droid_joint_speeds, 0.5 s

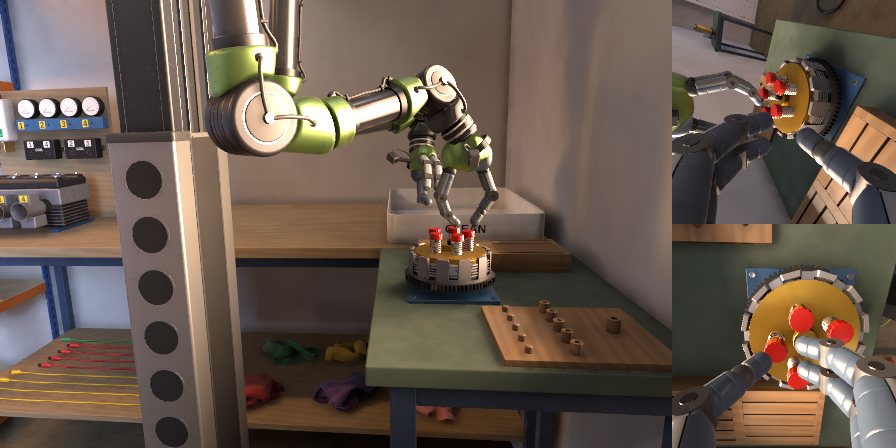R joints -42 -3 106 -23 -71 -143, 415 28 990, -1 -1 -100, -99 -11 1, 20, tips 0 -19 145, 12 18 146, -12 18 147. L joints 23 -13 110 20 -108 -97, 361 174 1015, 9 -87 -48, -20 46 -87, 20, tips 0 19 146, 12 -18 146, -12 -18 147. Torso joints 810. Base. Camera 296 -873 1167, -13 97 -20, 99 12 -3

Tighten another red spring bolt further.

[0.07, -0.03, -0.07, 0.28, 0.21, -0.44, 0.84, 0.000, -0.002, -0.001, 0.000, 0.003, 0.001, 0.000, 0.000, 0.000, 0.00, 0.00, 0.00, 0.00, 0.00, 0.00, 0.84, 0.000, 0.000, 0.000, 0.000, 0.000, 0.000, 0.000, 0.000, 0.000, 0.000, 0.000, 0.000, 0.000]
